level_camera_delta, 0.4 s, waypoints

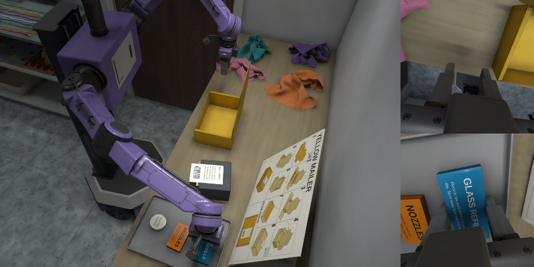R 28 948 348, 0 100 0, 96 0 -30, 54. L 119 819 1062, 0 100 0, -28 0 -96, 40. Base. Camera 1766, 1 76 64, 100 -1 0

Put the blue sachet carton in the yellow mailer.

R500483500500500500498 L500500500 B500500500
